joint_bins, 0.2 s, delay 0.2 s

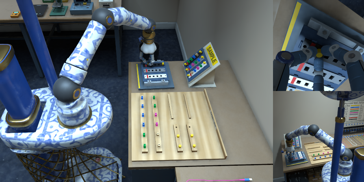R joints -61 50 -17 74 15 57 40, 425 437 67, 1 0 -100, 100 1 1, 11, tips 0 -11 146, 12 7 146, -13 8 146. Torso joints 534. Base. Camera 349 -694 962, 0 70 -71, 100 -1 -1

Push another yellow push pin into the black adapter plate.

128 128 128 128 128 128 128 42 128 124 128 131 130 128 125 130 128 128 128 128 128
